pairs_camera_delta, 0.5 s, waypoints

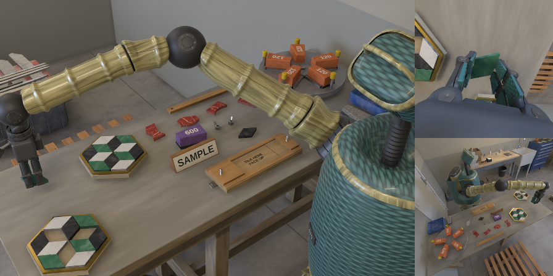R -501 107 1392, 0 78 62, -39 -57 73, 42. Base. Camera 1039, 0 -79 -62

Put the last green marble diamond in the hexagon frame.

position x=+70 y=+81 z=-98 rotation rx=-0.4 ry=+8.9 rz=+6.7 grip=-5 | base forward=+0 left=+0 turn_left=+0.0
